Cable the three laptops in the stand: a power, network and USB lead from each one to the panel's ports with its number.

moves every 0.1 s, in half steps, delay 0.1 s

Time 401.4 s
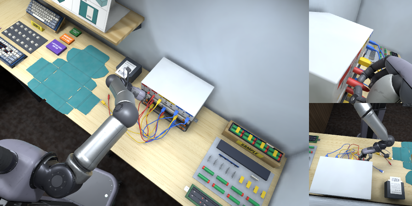C563 R504738381547582531575482436000t513531590i515548592m505538552r491536547e484669322

hold
hold
R494496494
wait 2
R496498498
R498498499t502516489i504483488
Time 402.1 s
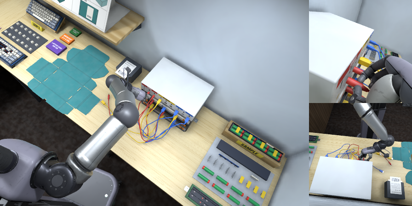C563 R503738381547583532575482437000t514531590i515548592m505538552r491536547e484669321

Rt500506497i501494497
Rt500499500i500501500
R498498499t500498500i500502500
Rt501496500i500504500
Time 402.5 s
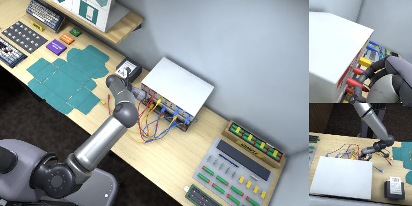C563 R504738381547583532575482437000t514530590i515548592m505538552r491536547e484669321

Rt500496500i499504500
Rt500494500i499505499m500499504r500499504
R497498501t500497500m500498506
Rm500499506r500499504
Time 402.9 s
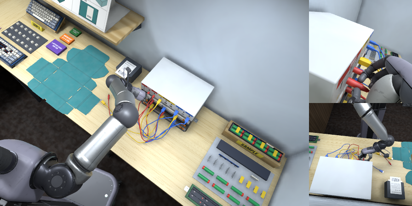C563 R504738381547583532575482437007t514526590i515552592m505538553r491536548e484669321

Rt501501501m500500505r500499504
R498498499m500500504r500499504
R497492496m500500503
R496486495m500500502r500499502e506496494
